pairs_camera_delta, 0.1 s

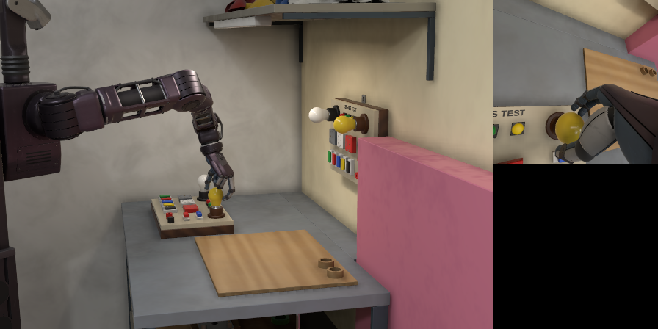R -87 78 2049, -31 89 35, 83 43 -36, 53, tips 12 6 105, 21 72 105, 5 72 105, -9 35 48, -18 34 44. Base. Camera 564, -2 -98 -18

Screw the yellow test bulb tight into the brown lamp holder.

position x=+0 y=+0 z=+0 rotation rx=-0.6 ry=-29.3 rz=-5.4 grip=+4 thumb thumb_x=+0 thumb_y=-3 thumb_z=+0 index index_x=+0 index_y=+3 index_z=+0 middle middle_x=+1 middle_y=+2 middle_z=+0 ring ring_x=+0 ring_y=-1 ring_z=+4 little little_x=+0 little_y=-1 little_z=+4 | base forward=+0 left=+0 turn_left=+0.0
